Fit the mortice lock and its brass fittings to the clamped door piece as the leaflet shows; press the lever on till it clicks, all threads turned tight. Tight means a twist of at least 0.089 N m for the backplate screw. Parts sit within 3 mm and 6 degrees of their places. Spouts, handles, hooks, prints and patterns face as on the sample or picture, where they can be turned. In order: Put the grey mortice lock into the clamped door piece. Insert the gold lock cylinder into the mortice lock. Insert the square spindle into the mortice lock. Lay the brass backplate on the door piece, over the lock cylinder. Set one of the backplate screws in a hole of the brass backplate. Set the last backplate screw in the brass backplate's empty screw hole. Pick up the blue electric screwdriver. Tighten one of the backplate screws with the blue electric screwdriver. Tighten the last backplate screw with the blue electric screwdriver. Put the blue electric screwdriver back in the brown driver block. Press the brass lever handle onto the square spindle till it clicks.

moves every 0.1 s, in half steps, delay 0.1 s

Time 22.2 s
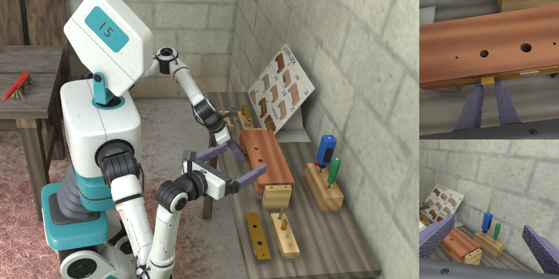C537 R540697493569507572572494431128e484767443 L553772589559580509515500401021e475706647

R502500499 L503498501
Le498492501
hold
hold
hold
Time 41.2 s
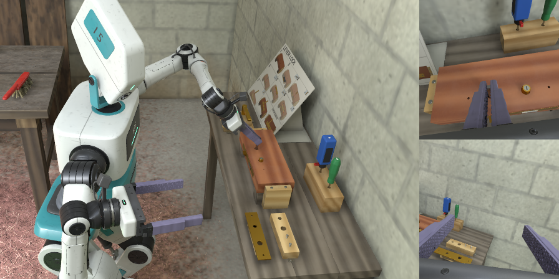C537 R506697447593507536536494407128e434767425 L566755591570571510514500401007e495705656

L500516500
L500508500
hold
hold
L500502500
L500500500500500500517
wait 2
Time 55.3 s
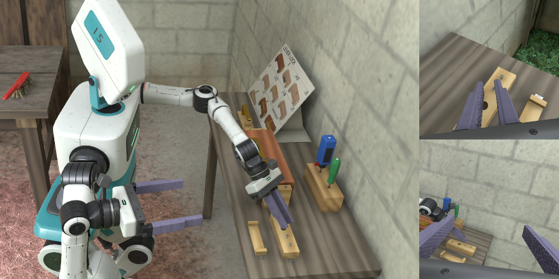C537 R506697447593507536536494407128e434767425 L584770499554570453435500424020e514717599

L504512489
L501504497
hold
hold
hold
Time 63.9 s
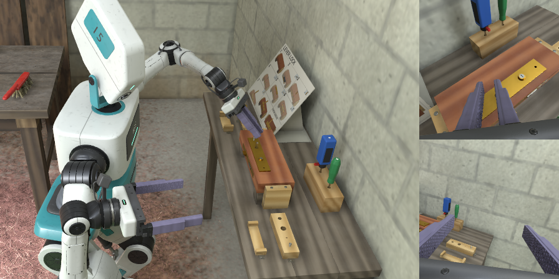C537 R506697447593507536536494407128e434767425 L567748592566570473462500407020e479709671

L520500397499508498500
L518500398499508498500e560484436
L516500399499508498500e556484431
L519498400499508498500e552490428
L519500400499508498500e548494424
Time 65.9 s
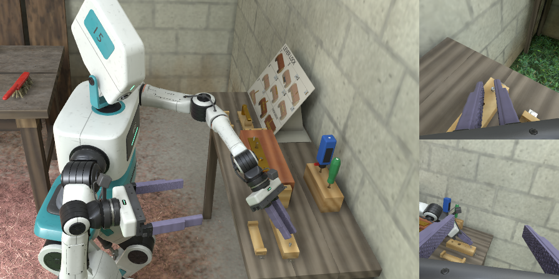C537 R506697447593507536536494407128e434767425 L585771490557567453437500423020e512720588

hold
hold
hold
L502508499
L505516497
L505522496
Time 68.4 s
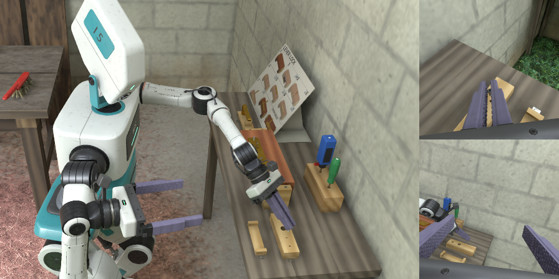C537 R506697447593507536536494407128e434767425 L585764497559567454438500421008e513716594

L482446582500494500500
L482448582500494500500
L483448584501494502500
L482454588501494502500
L480464592501492502500
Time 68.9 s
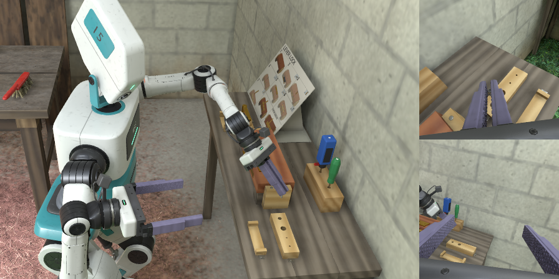C537 R506697447593507536536494407128e434767426 L580750520561566457443500418008e512707617

L479476594501492502500e475484581
L480488596501494502500e469490584
L480500598500494500500e465498584
L480514596500494500500
L482528582501494502500
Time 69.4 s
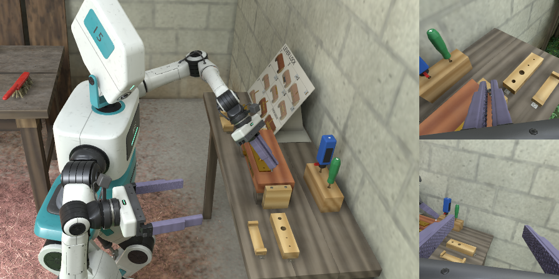C537 R506697447593507536536494407128e434767425 L574746547564566461448500414008e505704641

L485540567501494502500
L490538545
L495528527500496500500
L499514512
hold
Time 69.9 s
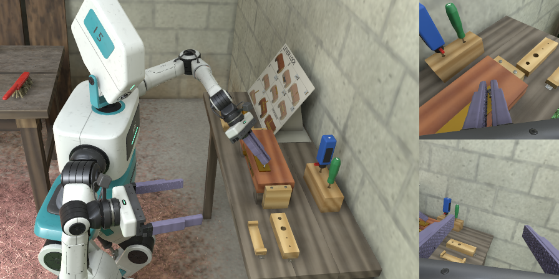C537 R506697447593507536536494407128e434767425 L571754560565567464452500412008e497709654

hold
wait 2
L500504500
L499508498
L499510498
L502508499
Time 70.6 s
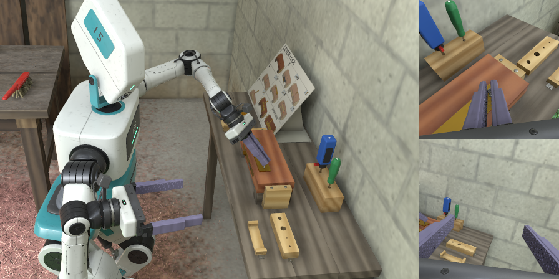C537 R506697447593507536536494407128e434767425 L571755560565567464452500412008e498710654

hold
L500502500
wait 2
L500504500
L500506500
L500506500
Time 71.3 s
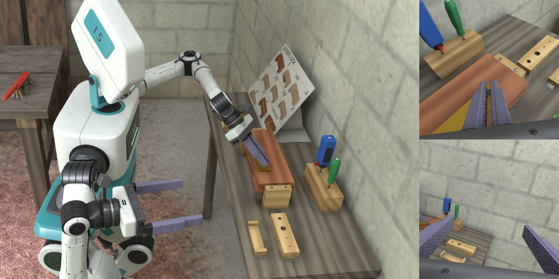C537 R506697447593507536536494407128e434767425 L571756560565567464452500412008e498711654

L500506500
L500504500
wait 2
L500502500
L500500500501500502512
hold
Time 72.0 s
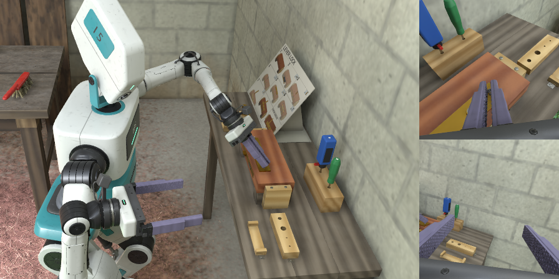C537 R506697447593507536536494407128e434767425 L571757560565567464452500412008e498711654

hold
hold
hold
hold
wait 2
L500486500
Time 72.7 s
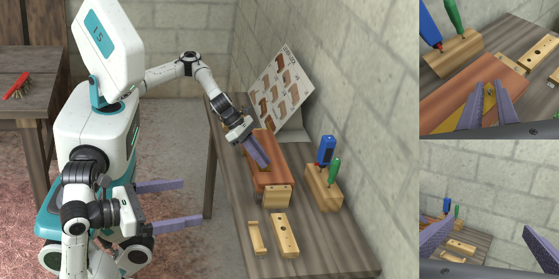C537 R506697447593507536536494407128e434767425 L571757560565567464452500412020e498711654

L504470500499500498540e498480496
L522458505501490497540
L544458508500480496540
L561470511499472494540
L571484515499466494500
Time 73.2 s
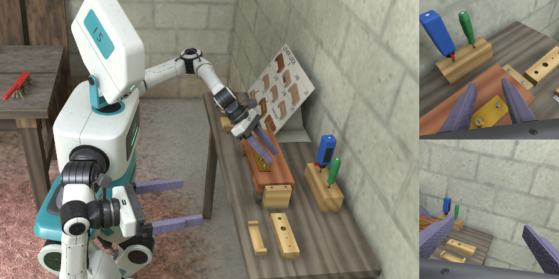C537 R506697447593507536536494407128e434767425 L577749561570565471461501408058e499706651

L576490515499464494500
L574492516499464494500
L574492516498464492500e525492441
L572492516498466492500
L570492515498466492500
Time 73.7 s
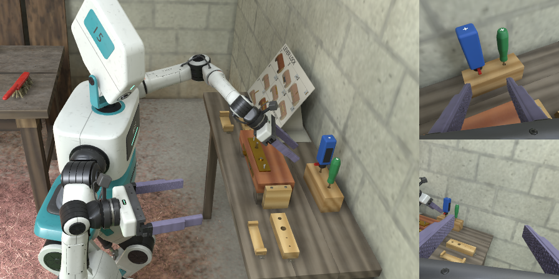C537 R506697447593507536536494407128e434767425 L598746566579561496494501400065e507705636

L562494514499468494500
L547496511500476496500
L532496507500486496500
L516498506501494497500
hold
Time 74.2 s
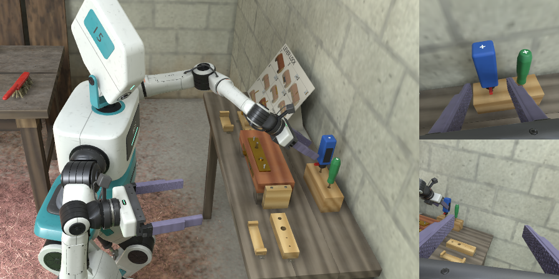C537 R506697447593507536536494407128e434767425 L611744569581558513516500401065e512706620

hold
hold
L512508501499500498500
L523518502
L533526504
L540528505501498497500
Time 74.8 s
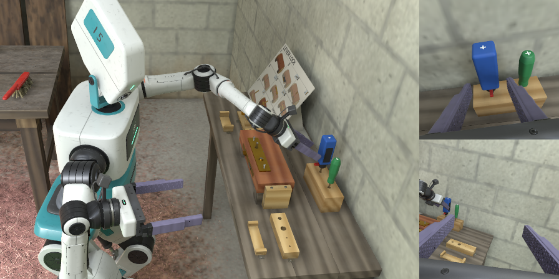C537 R506697447593507536536494407128e434767425 L614747569581557513517500401065e512708619

L544526508
L541522507500500500500
L536518505
L529514504
L515508504
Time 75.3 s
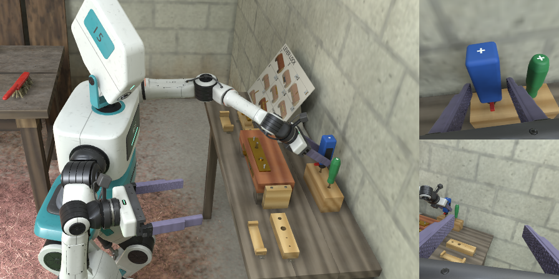C537 R506697447593507536536494407128e434767425 L625753571581557514517500402065e514713611

hold
hold
L500500500500500500460
L500500500500500500460
L500500500500500500460
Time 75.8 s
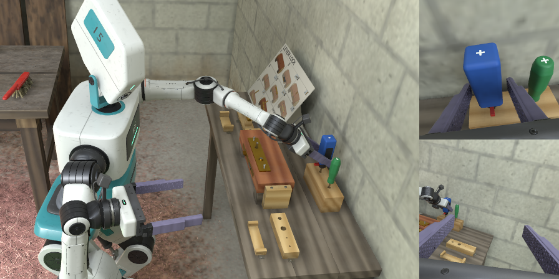C537 R506697447593507536536494407128e434767425 L627754571581557514517500402065e514714609

L500500500500500500460
L500500500500500500460
hold
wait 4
L500486500
L500470500
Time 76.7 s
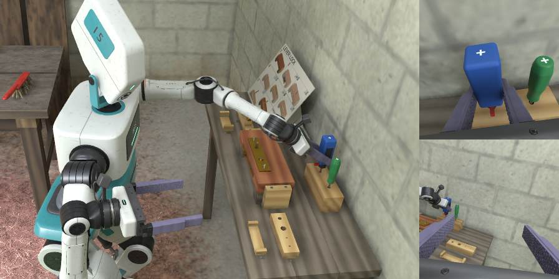C537 R506697447593507536536494407128e434767425 L627754571581557514517500401042e514714609

L500446500
L499432498
L499426498
L496426500
L484420499
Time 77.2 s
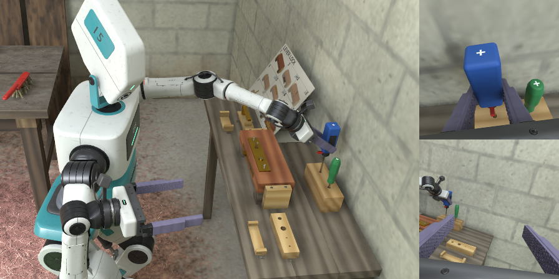C537 R506697447593507536536494407128e434767425 L627739571581557514517500402042e513708608

L467418500
L446426513
L431442527
L422466540500502500500
L417488549e470480599
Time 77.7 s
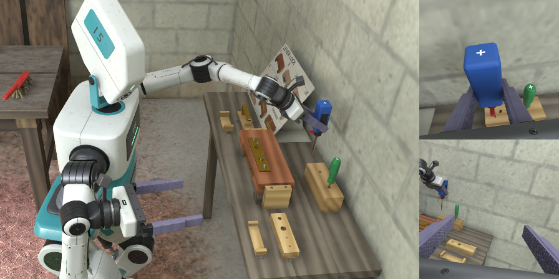C537 R506697447593507536536494407128e434767425 L613720575581556514517500401042e510697618

L415500554
L412504553
L414506552499500503500
L415504554
L413504555
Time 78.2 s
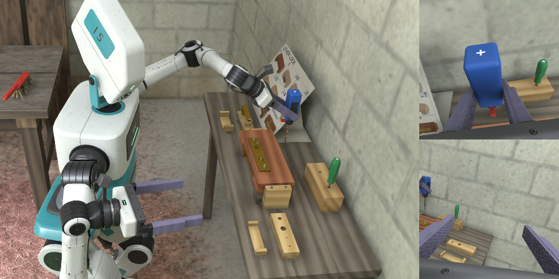C537 R506697447593507536536494407128e434767425 L590720589582556513515500401042e501695643

L414504552501502502500
L420504547e448504563
L431506542
L450512530
L471514518
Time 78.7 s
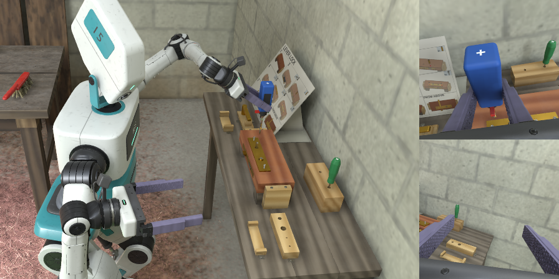C537 R506697447593507536536494407128e434767425 L569721602582557512514500401042e487697661

L486510509
hold
hold
hold
L499508498
L498516496
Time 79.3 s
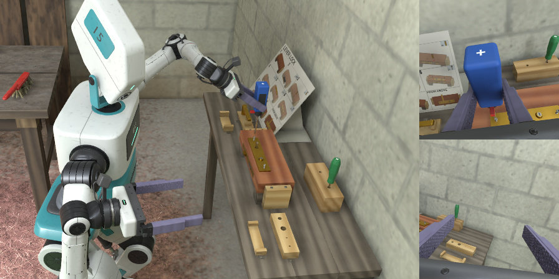C537 R506697447593507536536494407128e434767425 L567723603581557512515500401042e485698664

L499516498
L500510500
L500510500
L502510499
L502512499
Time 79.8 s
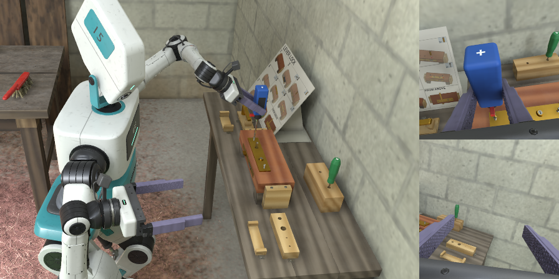C537 R506697447593507536536494407128e434767425 L567726603581557512515500401042e485700664

L502516499
hold
L504518500
L504518500
hold
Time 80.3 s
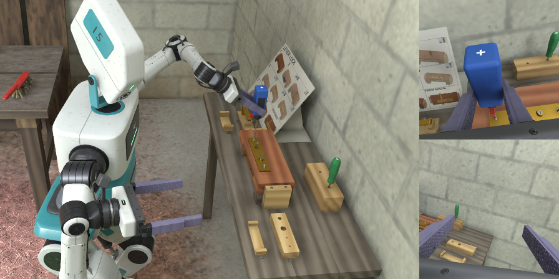C537 R506697447593507536536494407128e434767425 L566727603582556512515501401042e485700664

hold
hold
L502518499
hold
L504518500
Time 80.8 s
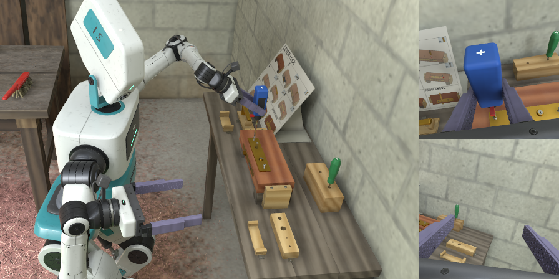C537 R506697447593507536536494407128e434767425 L566727603582556513515501401042e485700664

L504518500
hold
hold
hold
hold
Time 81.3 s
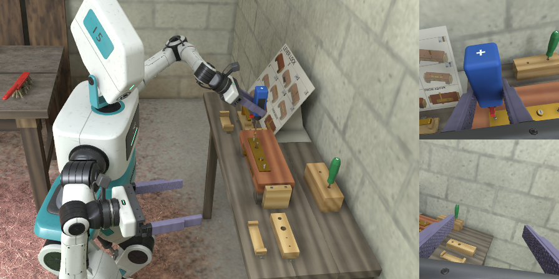C537 R506697447593507536536494407128e434767425 L566727603581557513515501401042e485700664

hold
hold
L502516499
hold
hold
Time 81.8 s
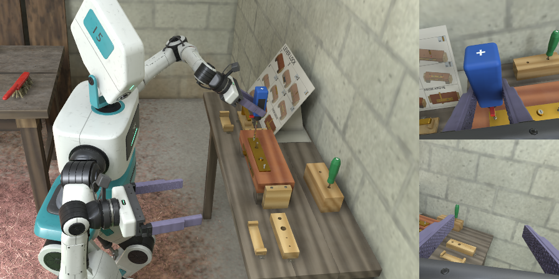C537 R506697447593507536536494407128e434767425 L566728603581557513515501401042e485701664

L504516500
hold
hold
L502516499
hold
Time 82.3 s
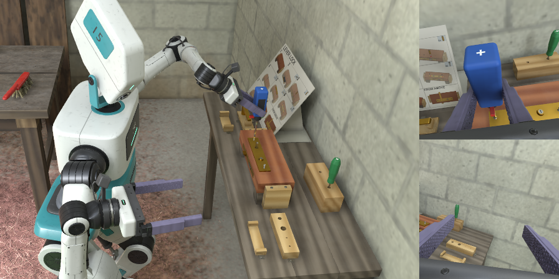C537 R506697447593507536536494407128e434767425 L567728603581557512515501401042e485701664

hold
L503516501
hold
L502516499
L504516498
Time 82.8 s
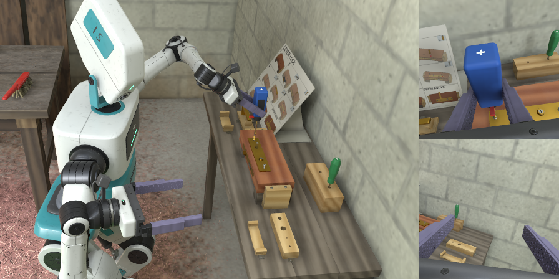C537 R506697447593507536536494407128e434767425 L566728603582557512515500401042e485701664

hold
hold
L503516501
hold
L502516499
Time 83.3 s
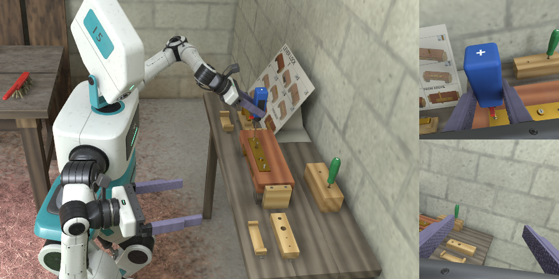C537 R506697447593507536536494407128e434767425 L566729603581557512515501401042e485701664

hold
L504516498
hold
L503518501
hold
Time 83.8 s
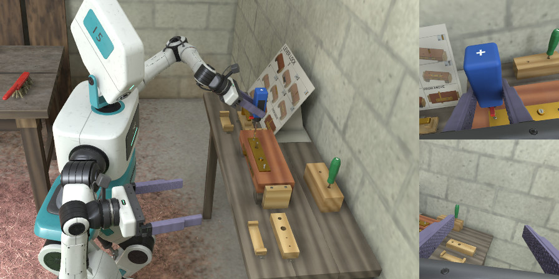C537 R506697447593507536536494407128e434767425 L566729603581557513515501401042e486701664

hold
hold
hold
hold
L502514499
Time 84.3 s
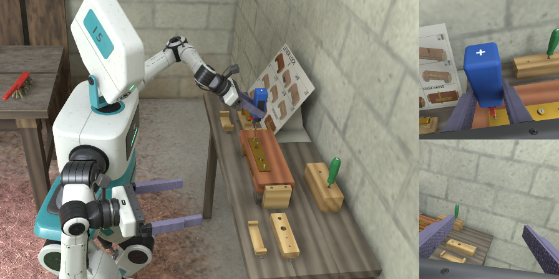C537 R506697447593507536536494407128e434767425 L567729603582557512515500401042e485701665

L502514499499502503500
hold
hold
hold
hold
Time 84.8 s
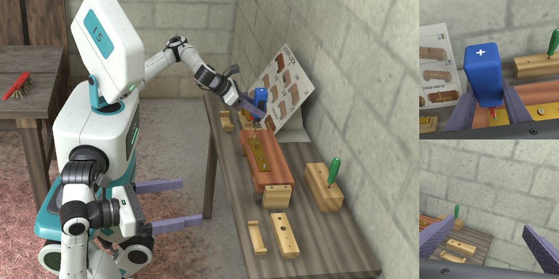C537 R506697447593507536536494407128e434767425 L567729603581557513516500401042e485701664

hold
hold
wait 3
L501508497500502500500
L500502500500498500500
L500494500
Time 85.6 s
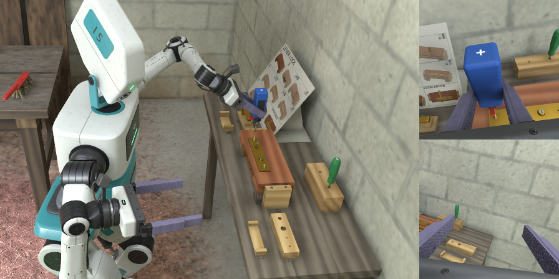C537 R506697447593507536536494407128e434767425 L567729603581557513516500401042e486701664

L499482498498498501500
L501464493
L500450482e508470480
L506450457e522462463
L510458433502500499500e539462442
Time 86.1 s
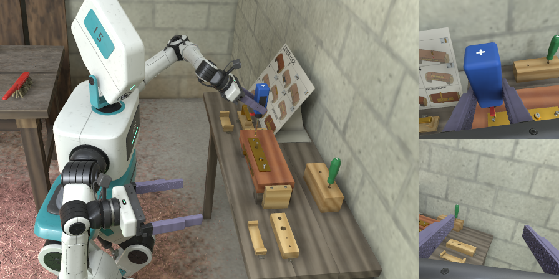C537 R506697447593507536536494407128e434767425 L567723601581557514518499402042e487698662

L512474414502502499500e546468429
L512490405e545476423
L513500403499504498500e542482420
L513504403e537486420
L510508411
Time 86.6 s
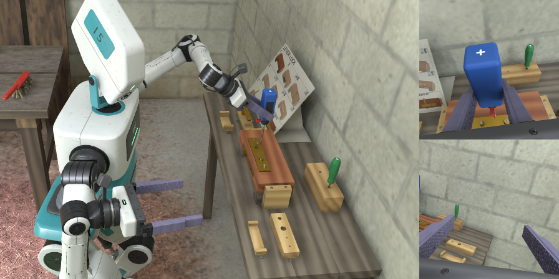C537 R506697447593507536536494407128e434767425 L570718578581557513516500401042e499689642

L508514425500502500500
L506518453
L503520479
L501514493
hold
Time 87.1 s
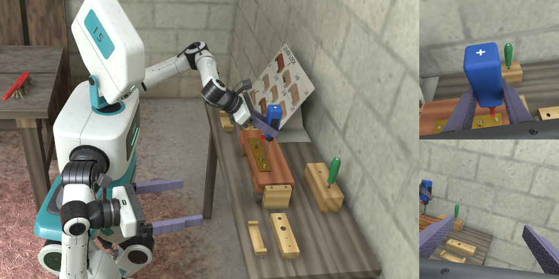C537 R506697447593507536536494407128e434767425 L573722562581558513515500401042e505689627

L497498499500502500500
hold
hold
L500506500
L500516500
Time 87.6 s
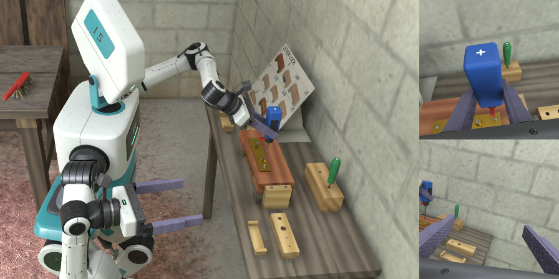C537 R506697447593507536536494407128e434767425 L572723561581558512514500401042e505690627

L501518502
L500512500
L500510500
L500510500
L500510500
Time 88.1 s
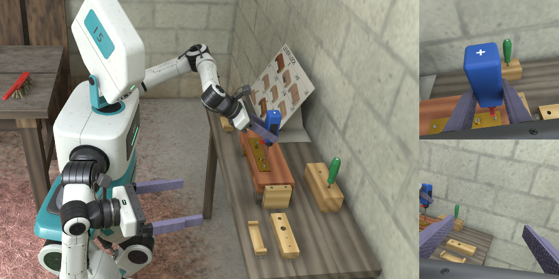C537 R506697447593507536536494407128e434767425 L573726562581557512515500401042e506692628

L502514499
L502516499
hold
L502516499499500503500
hold
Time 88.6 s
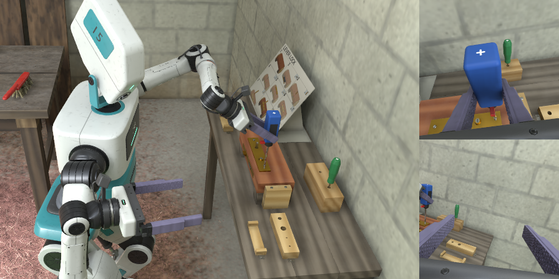C537 R506697447593507536536494407128e434767425 L573727562581557512515500401042e506692628

L502516499
L502516499
L502516499
L502516499
L502516499
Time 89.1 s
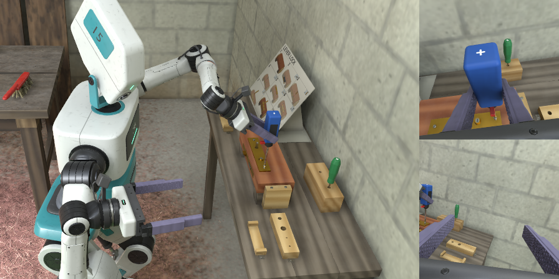C537 R506697447593507536536494407128e434767425 L573727562581557512515500401042e506692628

L502516499
L502516499
L502516499
L502516499
hold
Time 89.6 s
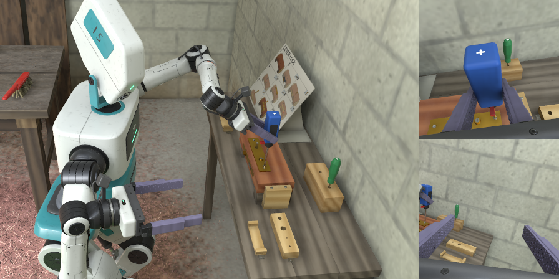C537 R506697447593507536536494407128e434767425 L573727562581557512515500401042e506692628

hold
hold
hold
L502514499
L502514499
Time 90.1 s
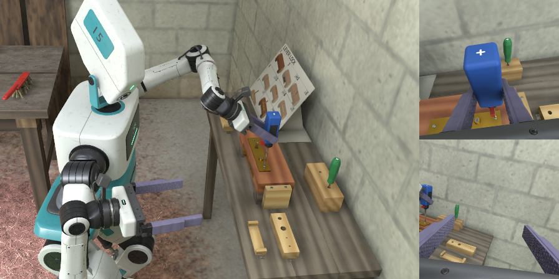C537 R506697447593507536536494407128e434767425 L573728562581557512515500401042e506692628

L502514499
L502514499
L502514499
L502514499
L502516499
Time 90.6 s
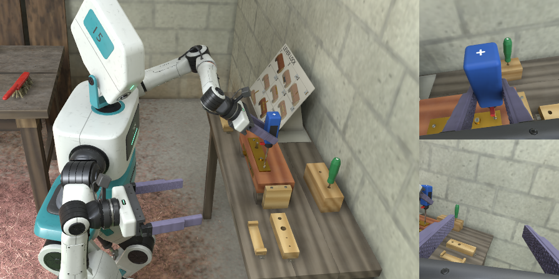C537 R506697447593507536536494407128e434767425 L573728562581557512515500401042e506692628

hold
hold
L502516499
hold
hold
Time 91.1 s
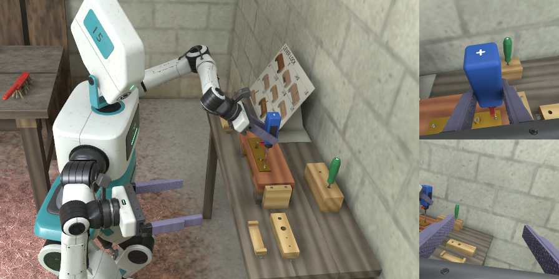C537 R506697447593507536536494407128e434767425 L573728562581557512515500401042e506693628

L502516499
hold
hold
L502516499
hold
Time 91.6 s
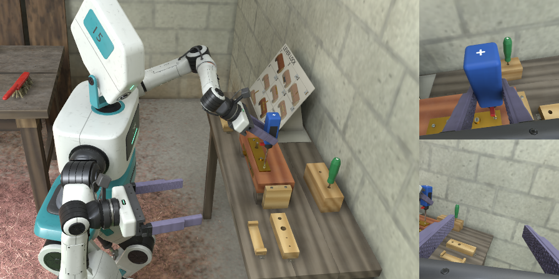C537 R506697447593507536536494407128e434767425 L573729562581557512515500401042e506693628

hold
L502516499
hold
L502516499
hold
